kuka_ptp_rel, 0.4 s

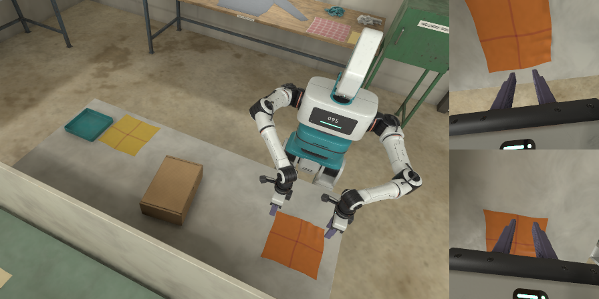R joints 110 14 -122 67 -61 75 134, 561 -107 171, 0 0 -100, -100 -1 0, 38. L joints 87 23 -80 70 -96 98 -43, 560 141 171, 0 1 -100, -100 0 0, 38. Torso joints 400. Base. Camera 1291 -120 1327, -62 -21 -75, -40 91 7

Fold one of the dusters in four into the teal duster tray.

R: PTP_REL {A1 -5.62, A2 -3.02, A3 -1.04, A4 -3.99, A5 -1.76, A6 -3.63, A7 -0.26}
L: PTP_REL {A1 -4.07, A2 -0.30, A3 -1.83, A4 -2.15, A5 -2.50, A6 -4.81, A7 -1.87}
